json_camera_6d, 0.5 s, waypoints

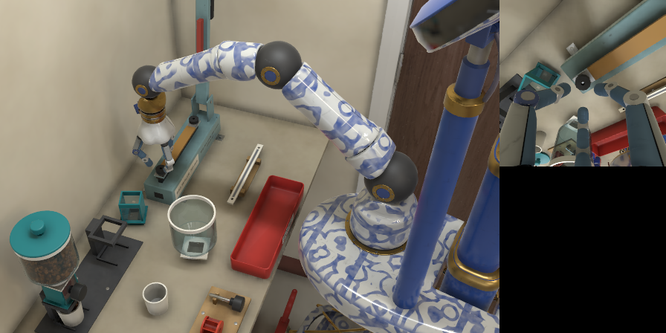R -227 -14 1578, 1 71 70, 100 -6 4, 40, tips 0 -29 146, 24 14 146, -24 14 146. Base. Camera 2022, -1 -71 -71
{"arm": {"position": [-0.227, -0.014, 1.578], "rotation": [-0.072, -0.701, 0.709, 0.997, -0.058, 0.044], "gripper": 0.040, "thumb": [0.000, -0.029, 0.146], "index": [0.024, 0.014, 0.146], "middle": [-0.024, 0.014, 0.146]}, "base": [0.000, 0.000, 0.000]}

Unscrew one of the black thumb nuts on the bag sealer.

{"arm": {"position": [-0.231, -0.004, 1.599], "rotation": [-0.075, -0.701, 0.709, 0.997, -0.058, 0.048], "gripper": 0.033, "thumb": [0.000, -0.026, 0.146], "index": [0.023, 0.014, 0.146], "middle": [-0.023, 0.013, 0.146]}, "base": [0.000, 0.000, 0.000]}
